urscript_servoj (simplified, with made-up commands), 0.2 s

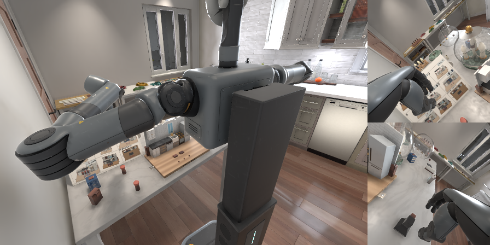R joints -11 94 -40 132 3 -39 90, 409 -322 989, 1 0 -100, 100 -4 1, 49, tips 17 14 124, 26 79 125, 6 79 124, -13 40 66. L joints -28 78 29 137 63 -66 36, 458 378 1204, 1 1 -100, -100 0 -1, 18, tips 17 -30 123, 25 -64 125, 6 -64 124, -13 -40 67. Torso joints 830. Base. Camera -346 388 1524, 79 -42 -45, -49 -87 -5
right: servoj([-0.1854, 1.6321, -0.7058, 2.3006, 0.0554, -0.6802, 1.5656])
right: rq_move(125)
right: set_thumb([0.017, 0.014, 0.124])
right: set_index([0.026, 0.079, 0.125])
right: set_middle([0.006, 0.079, 0.124])
right: set_ring([-0.013, 0.040, 0.066])
left: servoj([-0.4922, 1.3662, 0.5002, 2.3953, 1.1073, -1.1534, 0.6356])
left: rq_move(207)
left: set_thumb([0.017, -0.030, 0.123])
left: set_index([0.025, -0.064, 0.125])
left: set_middle([0.006, -0.064, 0.124])
left: set_ring([-0.013, -0.040, 0.067])
set_torso([0.830])
set_base([0.000, 0.000, 0.0000])

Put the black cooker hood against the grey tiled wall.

right: servoj([-0.1868, 1.6081, -0.7146, 2.2862, 0.0405, -0.6830, 1.5588])
right: rq_move(123)
right: set_middle([0.006, 0.079, 0.125])
left: servoj([-0.4928, 1.3660, 0.5004, 2.3964, 1.1062, -1.1539, 0.6364])
left: rq_move(206)
left: set_index([0.025, -0.065, 0.124])
left: set_ring([-0.013, -0.040, 0.066])
set_base([0.000, 0.000, -0.0002])
